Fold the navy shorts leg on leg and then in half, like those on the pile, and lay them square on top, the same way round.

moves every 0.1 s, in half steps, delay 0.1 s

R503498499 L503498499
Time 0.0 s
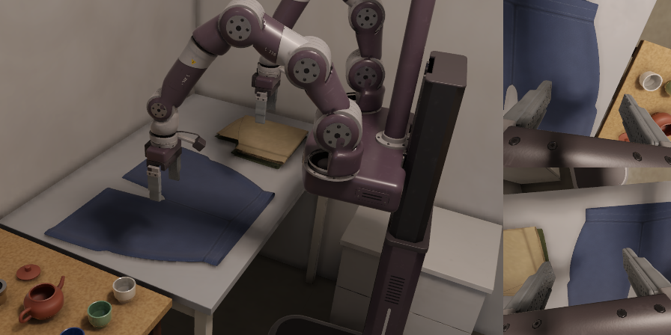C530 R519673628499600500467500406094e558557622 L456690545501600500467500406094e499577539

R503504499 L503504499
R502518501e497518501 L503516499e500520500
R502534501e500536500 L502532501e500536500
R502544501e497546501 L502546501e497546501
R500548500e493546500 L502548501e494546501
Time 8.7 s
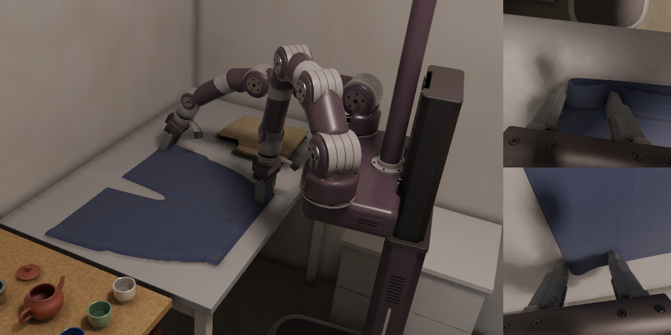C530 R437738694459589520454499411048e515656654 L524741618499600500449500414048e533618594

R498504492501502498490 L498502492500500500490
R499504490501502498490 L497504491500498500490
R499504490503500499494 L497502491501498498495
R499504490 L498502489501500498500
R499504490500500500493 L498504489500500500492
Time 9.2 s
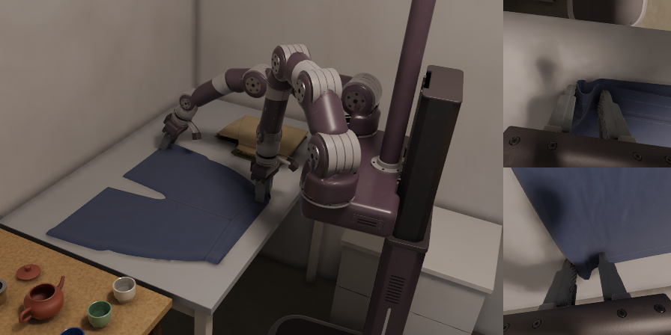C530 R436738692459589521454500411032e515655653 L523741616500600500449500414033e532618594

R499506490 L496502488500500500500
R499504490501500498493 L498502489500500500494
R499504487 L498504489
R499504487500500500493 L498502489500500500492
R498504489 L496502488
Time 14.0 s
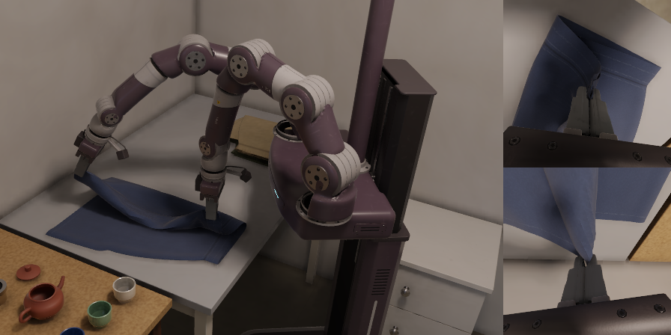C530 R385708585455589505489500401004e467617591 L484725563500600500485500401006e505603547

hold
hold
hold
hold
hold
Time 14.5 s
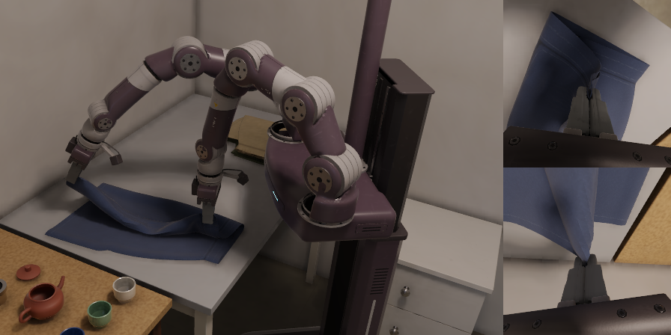C530 R384708581455589504491500400004e466617590 L483725562500600500488500401006e504603546

hold
hold
hold
R498506492500502500500 L507500493500502500500
R495516482502506501500 L511504486500506500500
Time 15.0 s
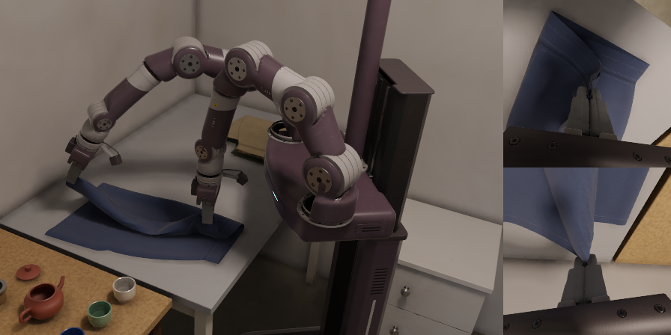C530 R384708581455589504491500400004e466617590 L483725561500600500488500401006e504603546

R492524478501508503500 L512508482500506500500
R492526476501510503500 L513508480500506500500
R492528476501510503500 L515510481500508500500
R492532476501510503500 L516512482500510500500
R494534477499510502500 L517514480500510500500
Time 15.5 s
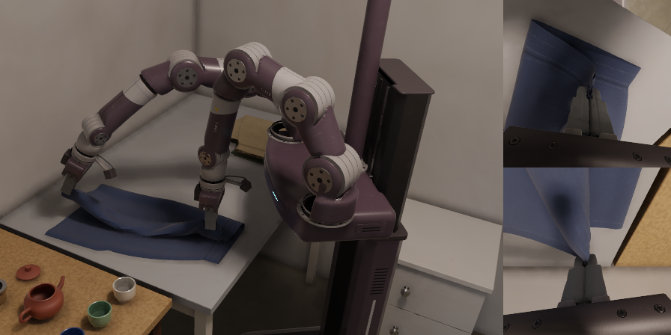C530 R381716575454589508482500402004e464628584 L486728557500600500480500402006e503604545

R492534478499510502500 L515514481499510502500
R493536481502508501500 L514516483499508502500
R495536485502508501500 L513518487500508500500
R495534490499508502500 L510518488500508500500
R495534490499508502500 L509518489500508500500
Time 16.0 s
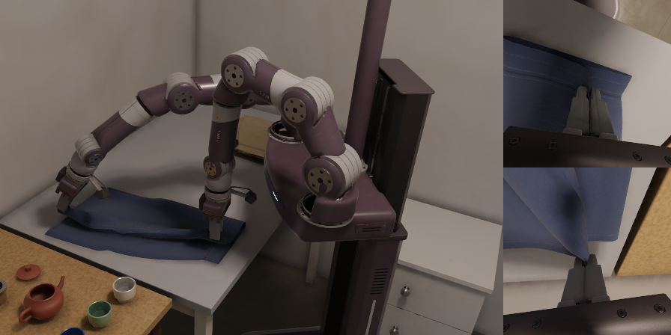C530 R379726570455588513473500404004e462642580 L490733552500600500472500404006e502607545

R497532491499506502500 L510518492500508500500
R497528493500506500500 L510516492500506500500
R499522494 L506514494500504500500
R499518497501502503500 L505512496500504500500
R503510499501502503500 L505506496
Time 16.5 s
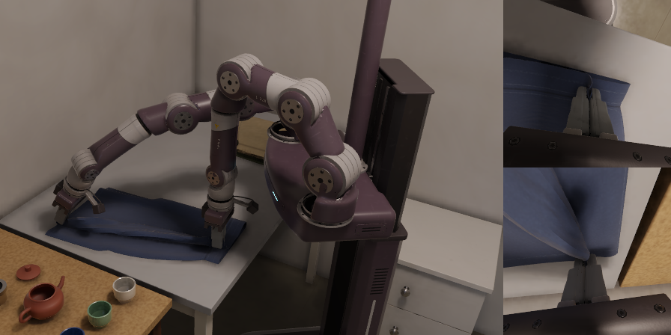C530 R377734569456589515468500405004e462652579 L491737550500600500467500406006e500610545

L504502498
Le510502495
hold
hold
hold
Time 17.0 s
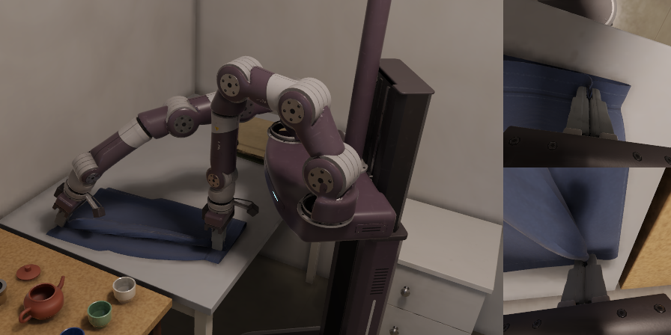C530 R377736568455588515467500405004e462653579 L491738550500600500466500406006e500611545

R500498496497500501510 L500500496500500500510
R500498493493498503519 L500500493500500500518
R499498490493498503500 L498500492
R499496490495498504509 L497500491500500500509
R500496488495498504500 L498498489
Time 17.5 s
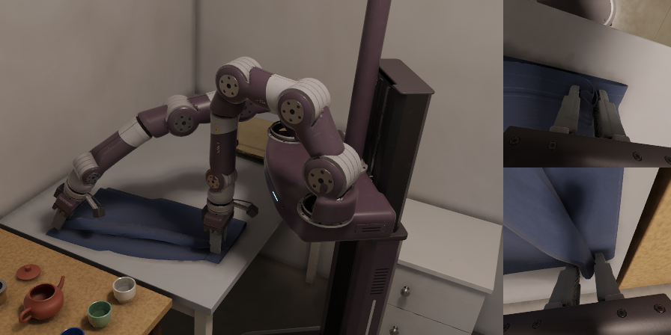C530 R377736567454588512468496405032e462652579 L491739549500600500466500406033e499612544

R500496488492498505508 L496498488500500500508
R501496487492498505500 L496500488
R500496486493498503500 L496500488
R498498484492496502500 L495498485
R499498483491496503504 L493498481500500500503
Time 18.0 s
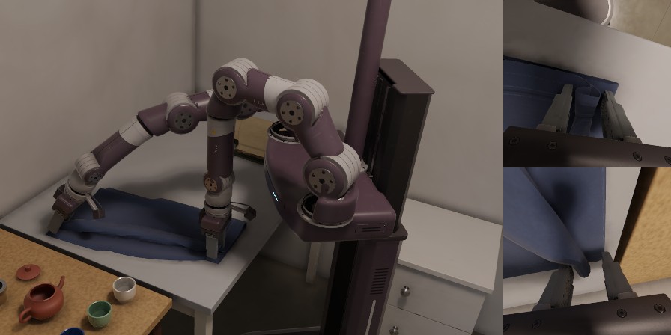C530 R376735563451587505471489405040e462651579 L489739545500600500466500406041e497612541

R499496480491496503500 L491498480
R497496479489496502500 L492498478
R495496478489496502500 L492498478
R495494478491496503503 L491498477500500500504
R496492476491496503500 L490496479
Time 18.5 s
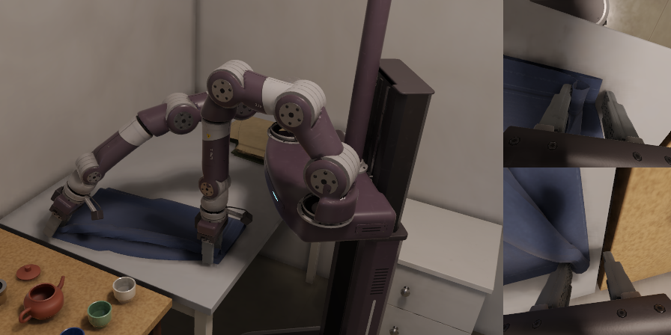C530 R374735558448586495475479406048e462652579 L487739540500600500466500406048e494611536

R499494480491496503500 L490496479
R500496481493496503500 L493498481
R501494484496498500500 L493496486
R503490485497498498500 L491492487
R506488487498498499503 L493490488499500502503
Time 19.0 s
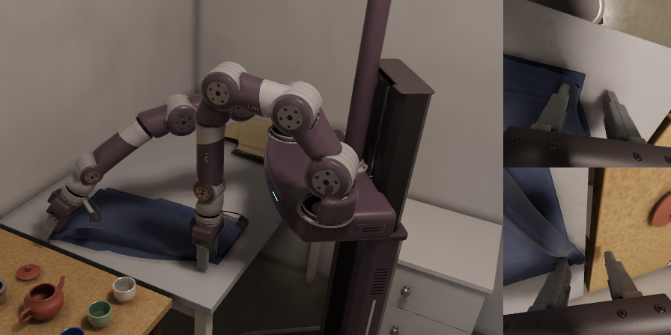C530 R374734552448584488478473406047e462652579 L484738535500600500466500406048e492611532

R510478488501498498500 L495480492e513486487
R518472488502500497500 L496470495500500500503e519478489
R521468490500500496500 L495466497e519474486
R526470493502498494503 L496466500500500500506
R533470497504498491500 L492466502
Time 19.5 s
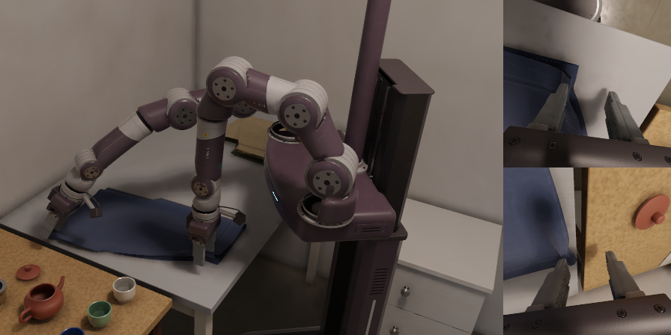C530 R377728549450586488478474406054e463643577 L482731533500600500466500406058e496604529

R541472503508498488503 L488466504500500500506
R552472507510498488500 L484462506
R562474511513498484503 L483460508500498500506
R570472517513498480500 L479458510
R571474519513498480500 L477462509500498500500
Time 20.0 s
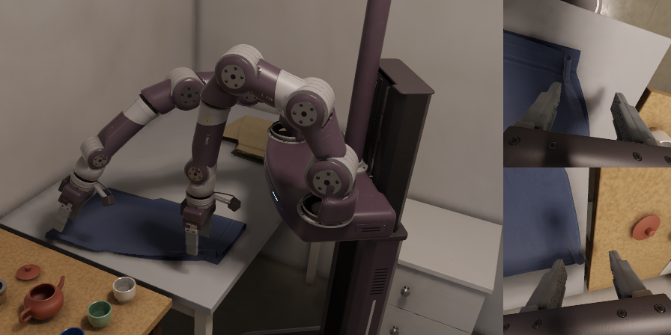C530 R388721550459591493478483404059e466631575 L478722534500600500466500406070e500598528

R546482513510498488500 L485476505
hold
hold
hold
R503498499
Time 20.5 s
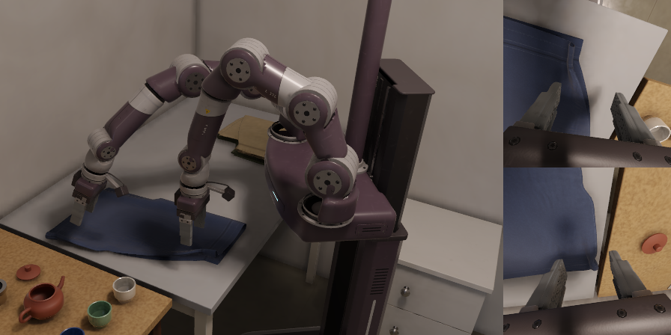C530 R398718553468595499478492403059e469623575 L475717535500600500467500406070e502595527

L504498500
hold
L503498502
L503498502
hold
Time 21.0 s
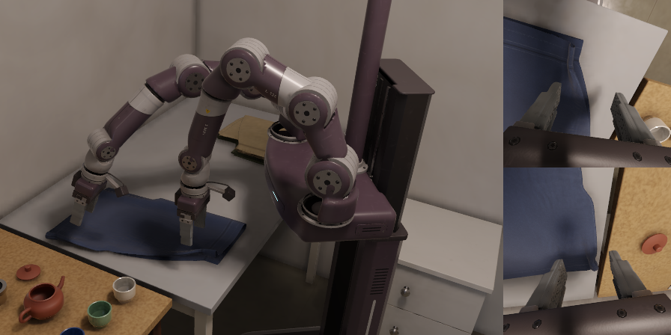C530 R398718552468595499477492403059e469623575 L475717536500600500467500406070e502595527

hold
R511496512499496497500 L498498499500506500500
R521494523500490496503 L496498500500514500500
R527492529502488497500 L494500498500518500500
R530490531502486497500 L491500499500520500500
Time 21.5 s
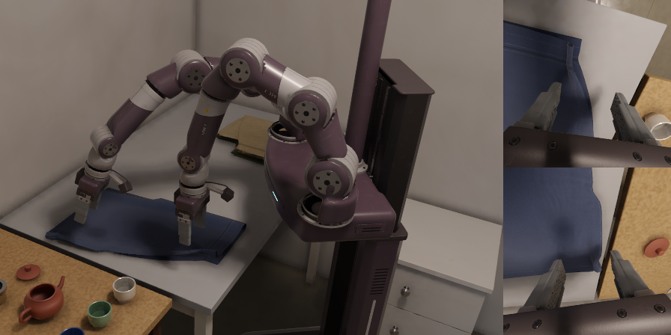C530 R401717557470595498483493402062e470619577 L474717535500600500459500409070e501596527

R533492533502484494500 L490498501499522502500
R532492535503482492500 L488498500499522502500
R534492539504482493500 L487498499500524500500
R536492537504480493504 L486498500500526500500
R537494538503480492500 L483498501500528500500
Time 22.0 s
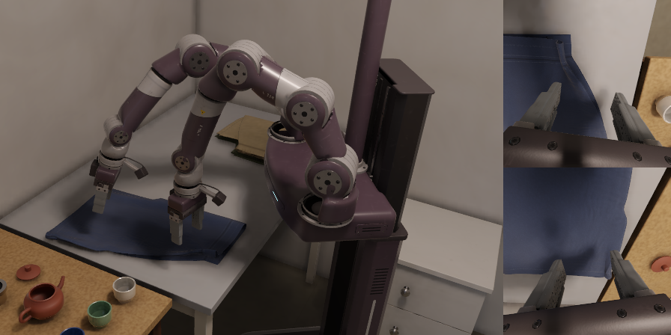C530 R410716566476597496500496400067e472611584 L470717535500600500439500420070e500597527

R539494539503480492500 L480498501499528502500
R537494538504478493500 L479498503499528502500
R538496537504476493504 L481498504500530500500
R537496535504476493500 L478498505500532500500
R534496532504476493500 L476498504500532500500
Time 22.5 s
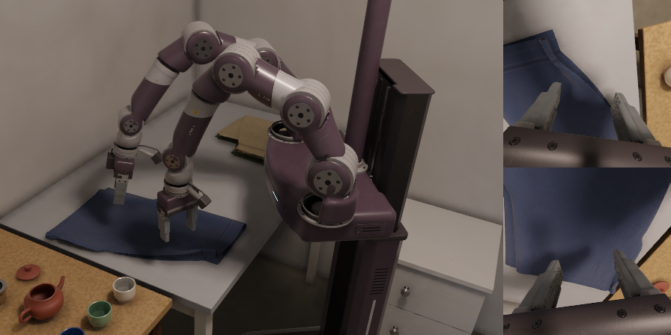C530 R420715577483598495522499402070e474605590 L464717536500600500419500441070e497599527

R535498530504476493500 L474498507499530502500
R535498527504474493500 L476500508499530502500
R533498523503474495500 L473500509500532500500
R531502522505474496500 L470500509500532500500
R531502522505474496500 L469502511501532503500
